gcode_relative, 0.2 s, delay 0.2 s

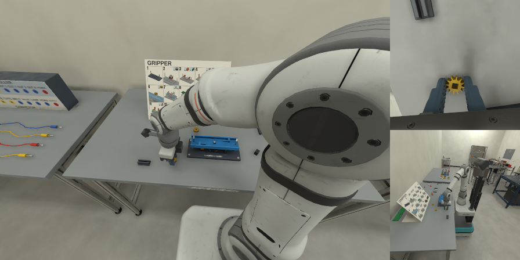R 307 273 12, 1 0 -100, 100 -8 1, 26. Base. Camera 3 157 524, 68 6 -73, 8 -100 0

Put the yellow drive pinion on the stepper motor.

G91 G1 X-0.3 Y-7.4 Z24.8 A-0.1 B0.1 C-2.5 S15.8
